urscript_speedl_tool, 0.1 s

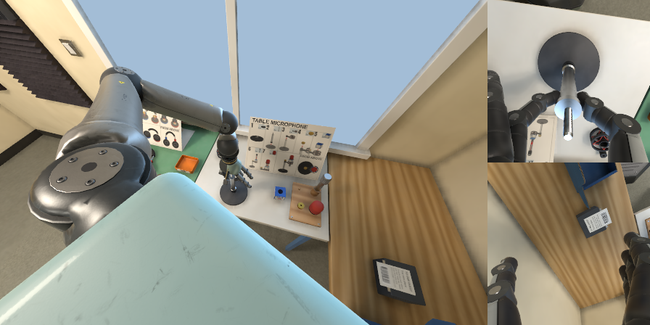R 638 341 -126, 0 100 0, -79 0 62, 126, tips 0 -75 145, 23 74 147, 0 74 147, -23 74 147. L -55 661 373, 0 100 0, -97 0 22, 15, tips 0 17 144, 23 -88 141, 0 -16 146, -23 -86 141. Base. Head 38 55. Camera 814, 0 82 57, 100 0 0

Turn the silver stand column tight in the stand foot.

speedl(in_tool([0.000, 0.000, 0.000, 0.00, 0.00, 0.00]), a=5) # right
rq_move(0) # right
set_thumb([0.000, 0.000, 0.000]) # right
set_index([0.000, 0.000, 0.000]) # right
set_middle([0.000, 0.000, 0.000]) # right
set_ring([0.000, 0.000, 0.000]) # right
speedl(in_tool([0.000, 0.000, 0.000, 0.00, 0.00, 2.12]), a=5) # left
rq_move(254) # left
set_thumb([0.000, 0.000, 0.000]) # left
set_index([0.000, 0.000, 0.000]) # left
set_middle([0.000, 0.000, 0.000]) # left
set_ring([0.000, 0.010, 0.007]) # left
set_base([0.000, 0.000, 0.00])
set_head([0.00, 0.00])
